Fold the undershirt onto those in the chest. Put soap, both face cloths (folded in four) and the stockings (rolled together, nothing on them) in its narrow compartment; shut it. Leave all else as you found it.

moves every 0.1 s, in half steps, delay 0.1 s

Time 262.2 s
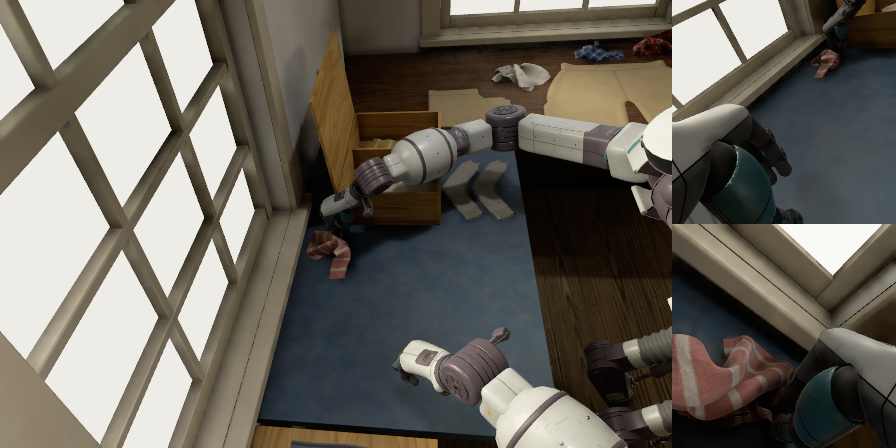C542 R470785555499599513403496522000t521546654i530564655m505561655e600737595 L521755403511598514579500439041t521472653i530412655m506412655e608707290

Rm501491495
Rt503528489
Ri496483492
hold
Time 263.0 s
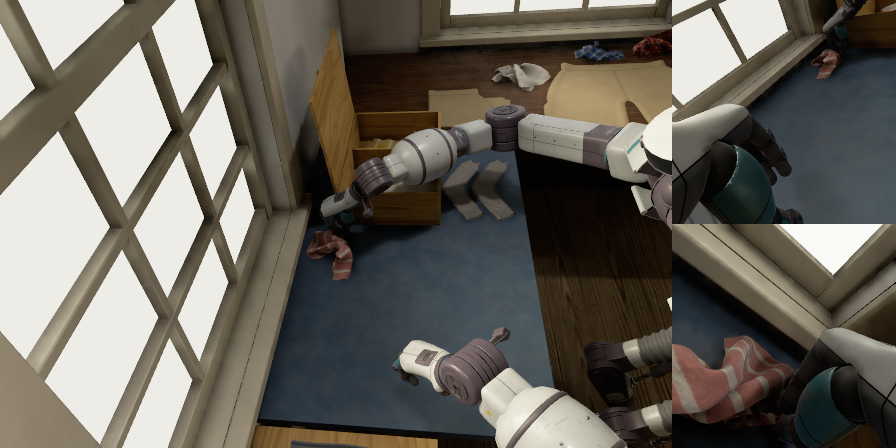C542 R470785555499599513403496522000t518547653i526562655m505562655e600737595 L521755403511598514579500439041t521472653i530412655m506412655e608707290

hold
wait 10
R502490498500498500500
R503472495500496500500e501482506
R506446490500494498500
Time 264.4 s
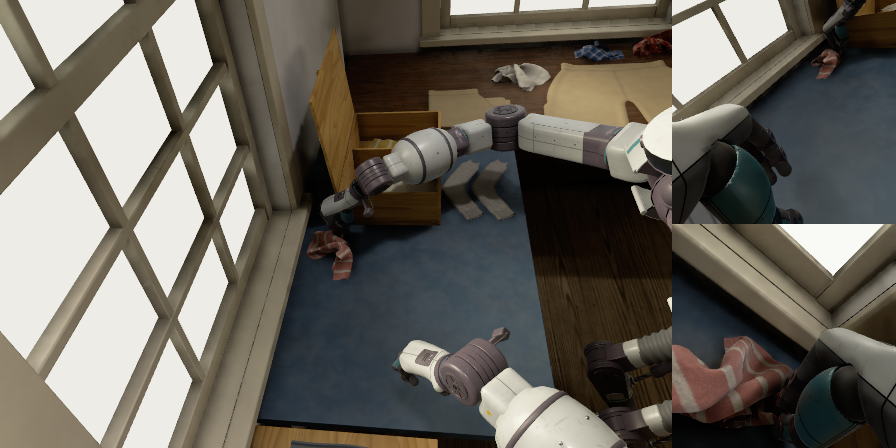C542 R470783555498599513402496521000t519547653i527562655m505562655e600736596 L521755403511598514579500439041t521472653i530412655m506412655e608707290

R509428484500492498500t505525491i501483493m502491495
R511426477498492498500t505521493i501485494m501492496
R511434475498492498500t504515496i502490497m501494497
R507450478497494497500t504514496m500494497
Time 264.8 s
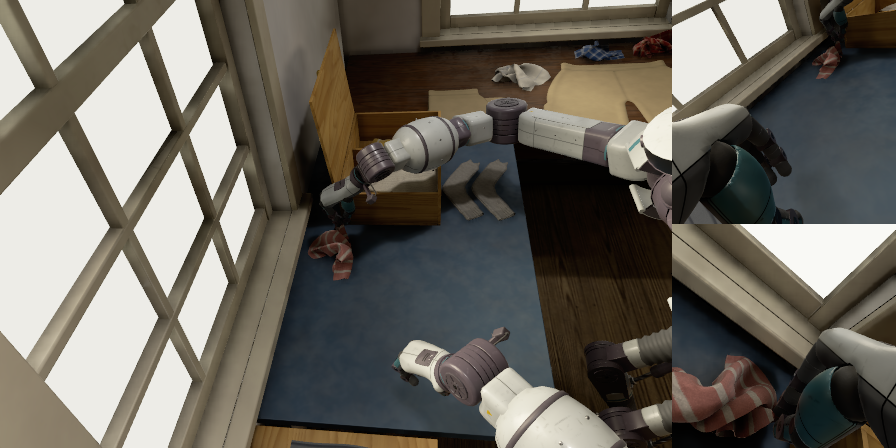C542 R472771551499599512401497516000t518546653i526562654m505562656e599731597 L521755403511598514579500439041t521472653i530412655m506412655e608707290

R506466482497496497500t504514496
R502482491498498498500m501495497e498488500
R502492498e500490502
hold
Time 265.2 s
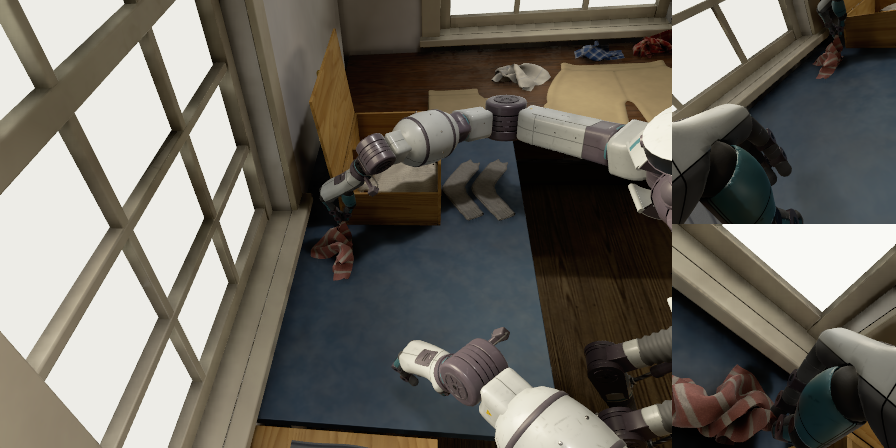C542 R473765548500599511401498513000t519546654i529561654m505561655e599729596 L521755403511598514579500439041t521472653i530412655m506412655e608707290

hold
hold
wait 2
R503486493500498500500 L498496500502498498500
R505470487498496500500 L494492499505498495500
